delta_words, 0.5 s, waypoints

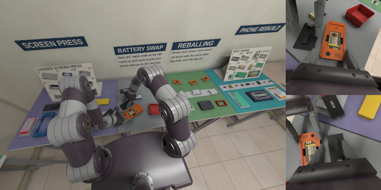R -140 685 404, -43 85 -31, -63 -3 78, 55. L -125 707 305, 59 64 49, 63 0 -77, 77. Base. Camera 730, 0 81 58, 100 0 0

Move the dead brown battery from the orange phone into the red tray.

R right 50 near 75 tipaway 10 cw 1 tipright 1 open 13 L up 1 away 1 tipaway 0 close 10 B500500500
